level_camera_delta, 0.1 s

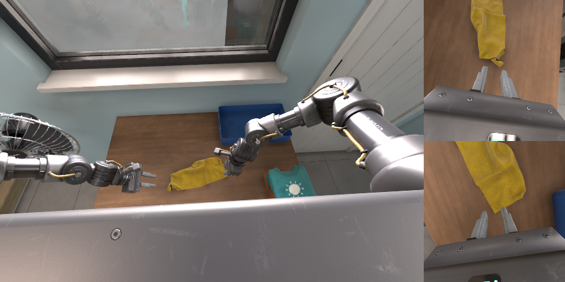R 65 756 264, -27 96 -1, -1 1 100, 30. L -262 745 206, 57 81 10, 6 8 -99, 29. Base. Camera 855, 0 88 48, 100 0 0

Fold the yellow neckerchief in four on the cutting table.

R514508503503496498500 L500500500500500500500 B500500500
